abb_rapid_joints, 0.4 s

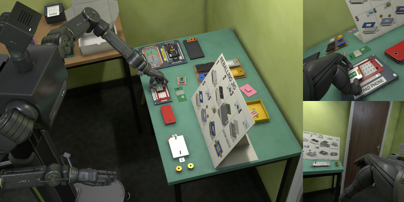R joints -52 18 -7 135 -22 -9 66, 302 -150 111, 52 50 -69, 85 -29 43, 81, tips 13 -10 103, 18 89 104, 3 90 105, -11 90 102, -24 88 86. L joints 12 78 -55 96 24 -16 89, 430 426 22, 10 -31 -94, -93 -36 2, 18, tips 14 -18 91, 14 -59 92, 5 -38 52, -8 -35 47, -18 -35 43. Torso joints 803. Base. Camera 752 -913 1404, -18 66 -73, 98 16 -10
T_ROB_R: MoveAbsJ [-52.0,18.4,-6.8,134.8,-22.2,-9.1,66.2], vmax, fine, tool0;
T_ROB_R: g_MoveTo 80.6;
T_ROB_R: Set_thumb [12.5,-10.3,103.3];
T_ROB_R: Set_index [17.8,89.0,104.3];
T_ROB_R: Set_middle [3.3,89.6,105.3];
T_ROB_R: Set_ring [-10.6,89.9,102.2];
T_ROB_R: Set_little [-23.6,87.9,85.8];
T_ROB_L: MoveAbsJ [12.3,78.2,-55.5,95.8,23.6,-15.8,89.3], vmax, fine, tool0;
T_ROB_L: g_MoveTo 18.2;
T_ROB_L: Set_thumb [13.6,-17.8,91.1];
T_ROB_L: Set_index [13.9,-59.4,91.6];
T_ROB_L: Set_middle [5.5,-37.8,52.5];
T_ROB_L: Set_ring [-8.2,-35.3,47.0];
T_ROB_L: Set_little [-18.4,-35.1,43.2];
Set_torso [803.2];
Set_base [0.0,0.0,0.0];

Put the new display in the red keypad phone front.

T_ROB_L: MoveAbsJ [13.0,77.0,-56.0,94.3,23.9,-15.3,87.8], vmax, fine, tool0;
T_ROB_L: g_MoveTo 3.0;
T_ROB_L: Set_thumb [13.9,-25.6,88.7];
T_ROB_L: Set_index [15.0,-51.6,89.1];
T_ROB_L: Set_middle [5.5,-37.8,52.4];
T_ROB_L: Set_ring [-8.2,-35.4,46.7];
T_ROB_L: Set_little [-18.0,-34.4,43.9];
Set_base [0.2,0.2,0.0];
